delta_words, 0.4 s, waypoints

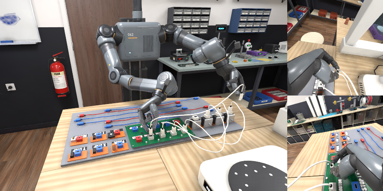R 23 385 544, 14 71 -69, -98 19 0, 1, tips 17 33 123, 24 57 125, 6 45 63, -14 43 57. L 399 270 624, 6 69 -72, -76 -44 -48, 0, tips 12 -34 123, 24 -55 125, 6 -45 63, -14 -43 57. Base. Camera 444, 0 41 91, 100 1 0

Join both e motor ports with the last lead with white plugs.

R right 1 down 7 near 3 tipaway 0 close 1t503512496i499488495m500500500r500500500 L right 0t509476491i498525487m500500500r500500500 B500500500
